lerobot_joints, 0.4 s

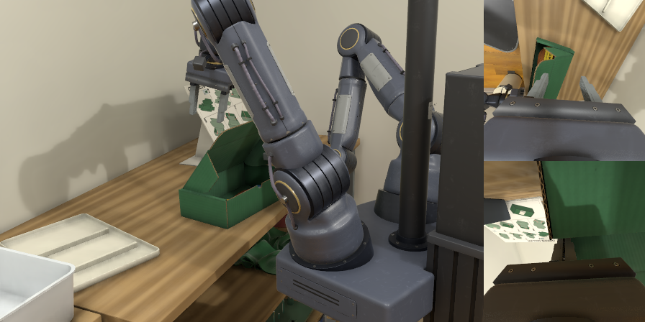R joints 7 53 8 136 -9 -90 -28, 500 -122 108, 98 18 -9, -18 98 0, 2. L joints -9 19 24 91 -35 75 -26, 468 113 278, 23 4 -97, 89 41 22, 63. Torso joints 515. Base. Camera -586 941 578, 71 -63 -30, -67 -74 -4
{"right_j1.pos": 7.1, "right_j2.pos": 53.4, "right_j3.pos": 8.2, "right_j4.pos": 136.3, "right_j5.pos": -9.0, "right_j6.pos": -89.6, "right_j7.pos": -28.1, "right_grip.pos": 2, "left_j1.pos": -8.6, "left_j2.pos": 19.3, "left_j3.pos": 24.4, "left_j4.pos": 90.9, "left_j5.pos": -35.0, "left_j6.pos": 74.6, "left_j7.pos": -25.9, "left_grip.pos": 57, "t1.pos": 515.2, "forward.pos": 0.0, "left.pos": 0.0, "turn_left.pos": 0.0}

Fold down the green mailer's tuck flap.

{"right_j1.pos": 7.2, "right_j2.pos": 53.3, "right_j3.pos": 8.2, "right_j4.pos": 136.3, "right_j5.pos": -9.0, "right_j6.pos": -89.4, "right_j7.pos": -27.9, "right_grip.pos": 0, "left_j1.pos": -16.4, "left_j2.pos": 33.7, "left_j3.pos": 28.6, "left_j4.pos": 78.7, "left_j5.pos": -39.2, "left_j6.pos": 81.1, "left_j7.pos": -27.5, "left_grip.pos": 57, "t1.pos": 514.8, "forward.pos": 0.1, "left.pos": 0.1, "turn_left.pos": 0.0}
